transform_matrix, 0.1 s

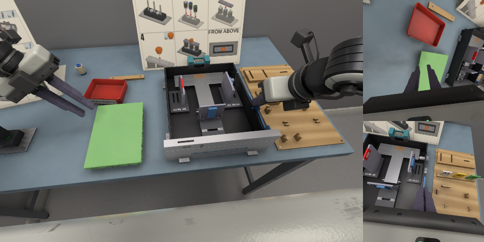R 435 -269 77, 50 1 -87, 1 -100 0, 4. L 454 241 84, 0 -43 -90, 36 -85 40, 24. Base. Head -6 56. Camera 140 -7 446, 56 -5 -83, -10 -100 0
right matrix: 0.868 0.011 0.497 0.435 0.009 -1.000 0.006 -0.269 0.497 -0.001 -0.868 0.077; gripper: 0.004
left matrix: 0.935 0.355 0.004 0.454 0.323 -0.845 -0.426 0.241 -0.148 0.399 -0.905 0.084; gripper: 0.024
base: 0.000 0.000 0.000
head: -0.098 0.978

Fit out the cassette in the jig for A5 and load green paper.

right matrix: 0.867 0.011 0.497 0.436 0.009 -1.000 0.006 -0.269 0.497 -0.001 -0.868 0.076; gripper: 0.020
left matrix: 0.935 0.355 0.003 0.454 0.323 -0.845 -0.426 0.241 -0.148 0.399 -0.905 0.084
